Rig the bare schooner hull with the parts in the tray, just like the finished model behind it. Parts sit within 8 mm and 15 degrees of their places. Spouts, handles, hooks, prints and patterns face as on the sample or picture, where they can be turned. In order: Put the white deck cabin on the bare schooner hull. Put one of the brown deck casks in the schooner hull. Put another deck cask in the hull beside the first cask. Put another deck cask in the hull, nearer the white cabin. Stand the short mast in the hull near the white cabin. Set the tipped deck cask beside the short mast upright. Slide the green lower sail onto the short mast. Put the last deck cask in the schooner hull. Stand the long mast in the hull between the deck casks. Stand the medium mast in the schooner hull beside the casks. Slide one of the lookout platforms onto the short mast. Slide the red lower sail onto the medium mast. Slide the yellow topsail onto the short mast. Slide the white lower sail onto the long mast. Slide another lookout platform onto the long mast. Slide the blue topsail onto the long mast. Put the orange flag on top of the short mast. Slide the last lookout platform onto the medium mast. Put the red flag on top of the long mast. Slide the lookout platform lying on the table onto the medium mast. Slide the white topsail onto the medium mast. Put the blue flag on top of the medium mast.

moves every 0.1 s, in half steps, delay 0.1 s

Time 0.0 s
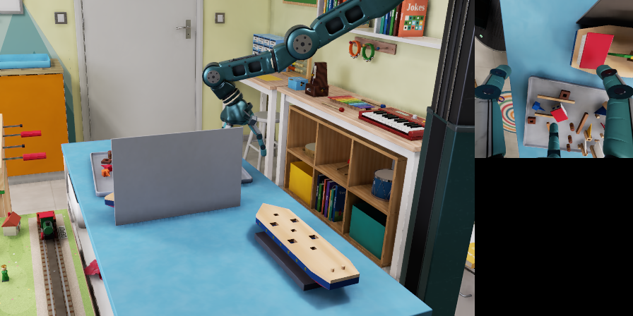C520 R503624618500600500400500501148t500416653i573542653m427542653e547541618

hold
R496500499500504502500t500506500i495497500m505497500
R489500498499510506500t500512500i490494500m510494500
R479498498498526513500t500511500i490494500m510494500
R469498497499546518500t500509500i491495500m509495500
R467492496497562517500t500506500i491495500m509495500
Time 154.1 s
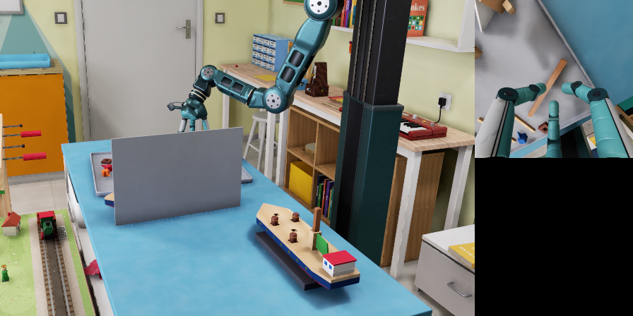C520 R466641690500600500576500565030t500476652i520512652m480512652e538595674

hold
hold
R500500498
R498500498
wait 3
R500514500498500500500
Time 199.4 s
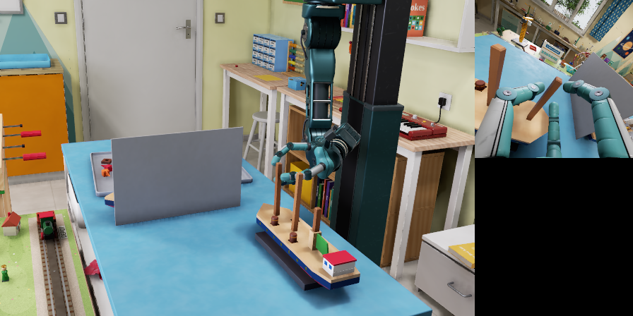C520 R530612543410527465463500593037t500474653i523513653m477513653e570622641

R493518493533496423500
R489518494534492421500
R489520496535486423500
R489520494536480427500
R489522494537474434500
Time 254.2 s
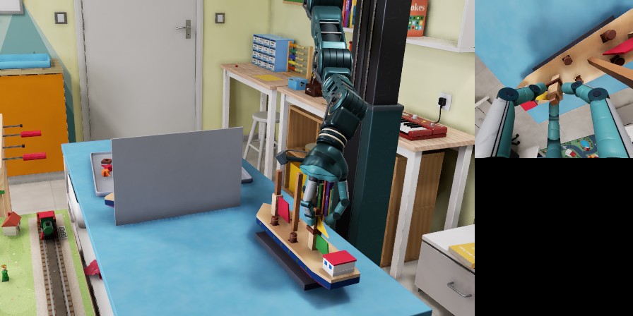C520 R547620499494599492563510577031t500476652i521512652m479512653e564552582

R500494500
R500484500
R502466500
R502450500500502498500
R499444504495506493500
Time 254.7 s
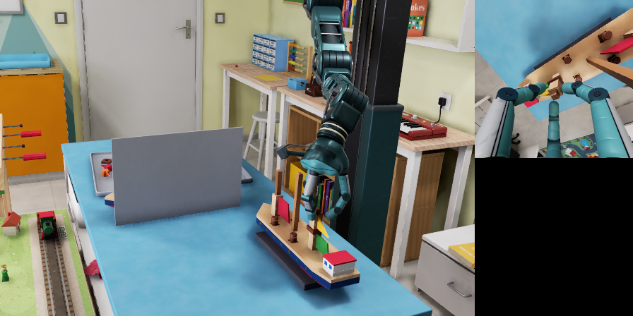C520 R547615499494599492563510577032t500476652i521512652m479512653e565553583

R496450511491512485500
R491462518486518478500
R486468515479526471500
R479468510469536465500
R472460503462544460500
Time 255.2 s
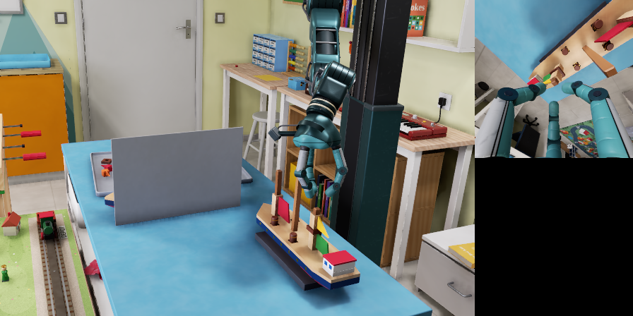C520 R546604501509597478576507564032t500476652i521512652m479512653e561562589

R464456504462548456500
R457454510463550454500
R448454517465552453500
R441454525469554453500
R435456532473554452500
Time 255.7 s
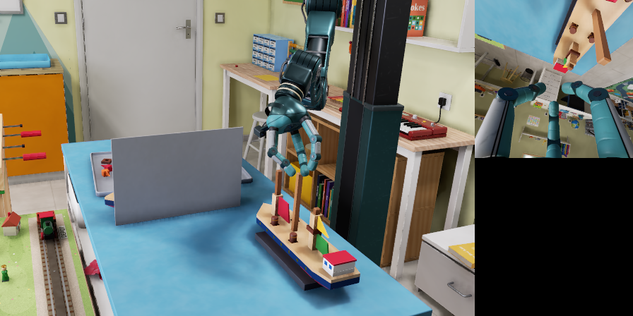C520 R536592503525576440596488525032t500476652i521512652m479512653e553574599

R428460537475554450500
R420464543477554451500
R413466548477556451500
R408470553479558453500
R403476560481558451500
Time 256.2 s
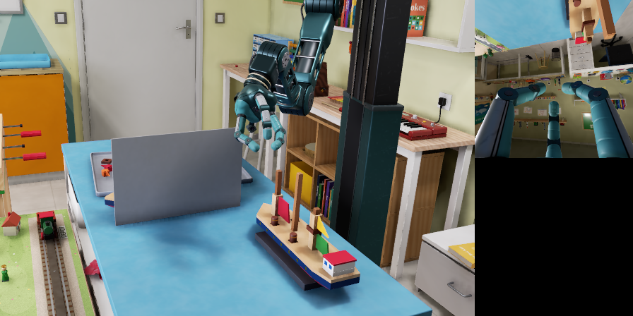C520 R515581513516550415584448486032t500476652i521512652m479512653e545580608

R400478565479558453500
R397484571480560455500
R396488578480560457500
R395492582480560459500
R399494583481558463500
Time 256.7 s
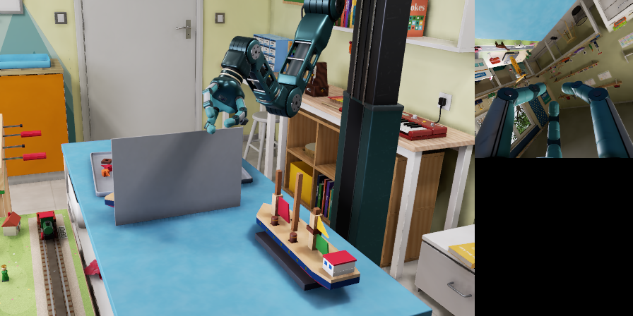C520 R488576531484532407542417464032t500476652i521512652m479512653e537584618

R402496585479556465500
R402500589478556467500
R405502590478554467500
R409504592478554469500
R412504595477554472500
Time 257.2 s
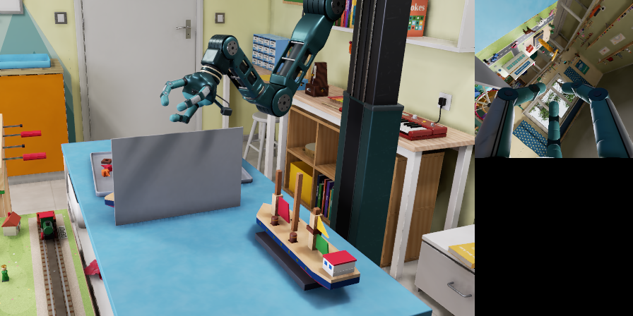C520 R462576554449526418497404472032t500476652i521512652m479512653e531586628

R414506599475556474500
R419508602473554476500
R423510603473554476500
R424512607471554477500
R428512608469554477500
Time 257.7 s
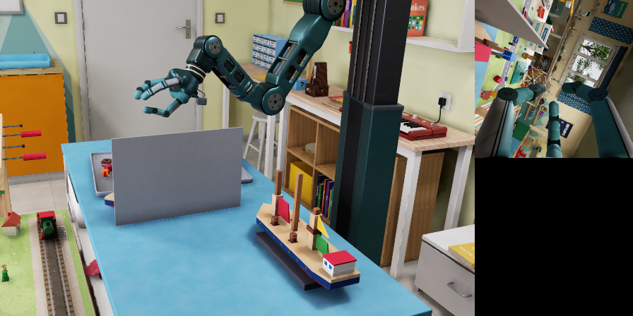C520 R438578584418525448466406508032t500476652i521512652m479512653e526587639

R433516612467554477500
R437518613466556480500
R441522614466556480500
R446526615464556478500
R450528617462556478500
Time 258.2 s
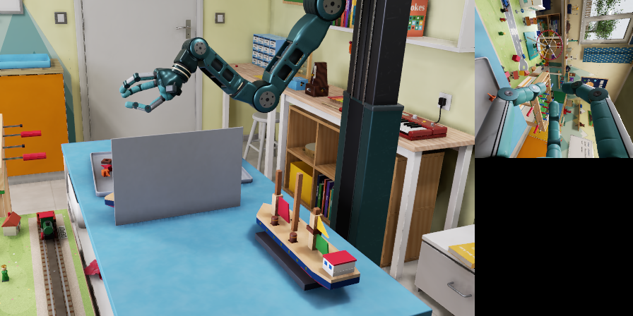C520 R423583612407531480463420548032t500476652i521512652m479512653e523588646

R456532618458556479500
R462536619456558480500
R466542618455558478500
R471546611455558476500
R478550606453556474500
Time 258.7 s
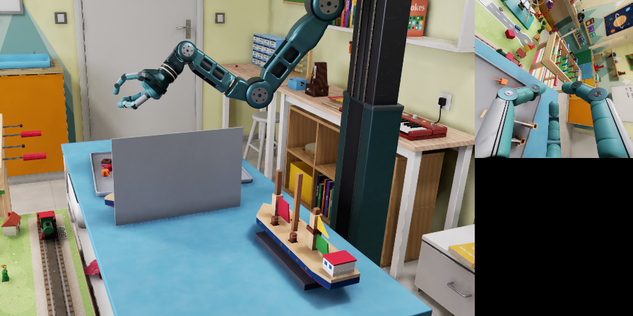C520 R413593643413548512486453587032t500476652i521512652m479512653e520587655

R486554600453556474500
R492556591452554472500
R497560584452554470500
R503562573452552468500
R509564563451550466500
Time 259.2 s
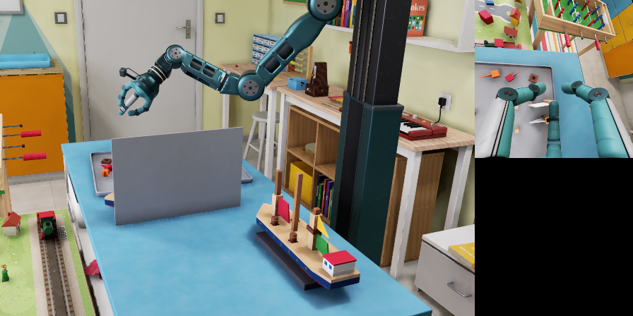C520 R411610669441578522530495595032t500476652i521512652m479512653e513582666

R514562552451548464500
R514560544453544466500
R508554533460536471500
R502546524470524481500
R498534513482514489500
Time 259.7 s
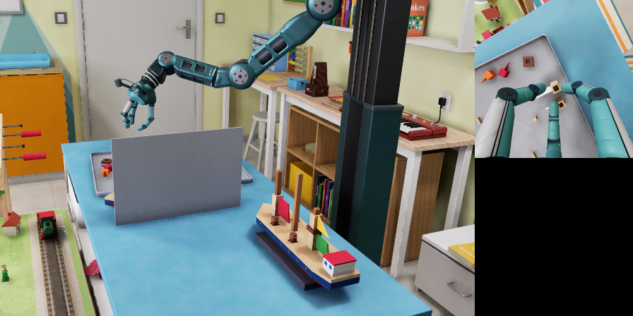C520 R414624678469595506561515578032t500476652i521512652m479512653e508575674

R501524504491508496500
hold
R502504500500500500500
hold
hold
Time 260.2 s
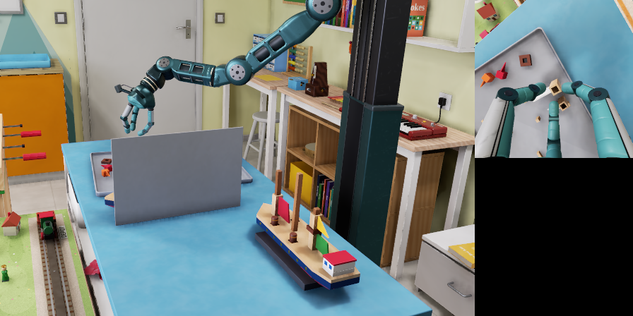C520 R414628679472596501565518574032t500476652i521512652m479512653e506573676

hold
hold
R500514498
R502528498500498500500
R502536498
